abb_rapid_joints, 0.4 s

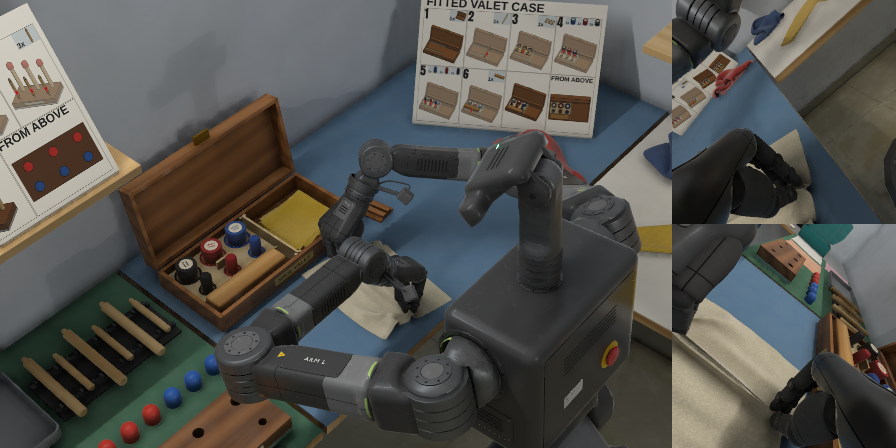R joints 69 33 -64 81 94 -70 -48, 529 -97 19, 0 2 -100, 7 100 2, 0, tips 14 36 125, 22 48 125, 7 48 126, -10 40 62, -21 40 56. L joints 82 22 -92 109 80 -50 -7, 350 -83 19, 0 -1 -100, 7 100 -1, 0, tips 14 -39 125, 27 -47 125, 6 -50 126, -10 -40 62, -21 -39 56. Torso joints 231. Base. Camera -484 926 1496, 51 -51 -69, -73 -68 -5
T_ROB_R: MoveAbsJ [69.0,33.4,-63.5,80.9,94.0,-70.3,-48.5], vmax, fine, tool0;
T_ROB_R: g_MoveTo 0.0;
T_ROB_R: Set_thumb [14.4,36.2,125.0];
T_ROB_R: Set_index [22.0,48.1,125.0];
T_ROB_R: Set_middle [7.1,48.1,125.6];
T_ROB_R: Set_ring [-9.8,40.3,61.7];
T_ROB_R: Set_little [-20.9,39.6,56.1];
T_ROB_L: MoveAbsJ [81.6,21.5,-91.7,109.2,79.8,-50.3,-7.5], vmax, fine, tool0;
T_ROB_L: g_MoveTo 0.0;
T_ROB_L: Set_thumb [14.5,-38.9,125.2];
T_ROB_L: Set_index [26.5,-47.4,124.8];
T_ROB_L: Set_middle [5.9,-49.8,126.1];
T_ROB_L: Set_ring [-10.0,-40.3,62.2];
T_ROB_L: Set_little [-20.8,-39.4,56.1];
Set_torso [230.7];
Set_base [0.0,0.0,0.0];

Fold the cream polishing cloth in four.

T_ROB_R: MoveAbsJ [71.7,33.5,-62.6,82.3,95.0,-73.5,-46.5], vmax, fine, tool0;
T_ROB_R: g_MoveTo 0.2;
T_ROB_R: Set_thumb [18.9,68.2,110.5];
T_ROB_R: Set_index [19.0,33.3,118.1];
T_ROB_R: Set_middle [3.7,33.1,116.3];
T_ROB_R: Set_ring [-9.7,41.3,57.3];
T_ROB_R: Set_little [-20.9,40.2,52.9];
T_ROB_L: MoveAbsJ [84.4,21.3,-89.4,111.1,81.4,-52.9,-4.1], vmax, fine, tool0;
T_ROB_L: g_MoveTo 0.5;
T_ROB_L: Set_thumb [18.5,-71.4,110.1];
T_ROB_L: Set_index [18.8,-33.9,118.5];
T_ROB_L: Set_middle [4.5,-34.1,116.6];
T_ROB_L: Set_ring [-9.9,-41.2,57.7];
T_ROB_L: Set_little [-20.7,-39.4,52.7];
